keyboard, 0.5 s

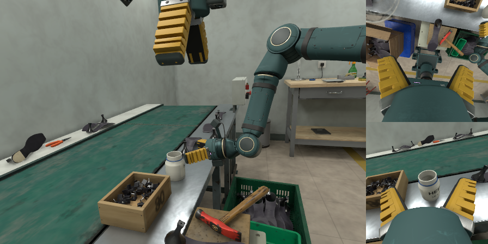R 12 288 696, -90 19 38, 39 0 92, 87. L 6 -3 323, 0 100 0, 32 0 95, 87. Camera 400, -2 25 97, 100 6 0

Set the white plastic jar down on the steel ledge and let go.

R> d12 r16 s5
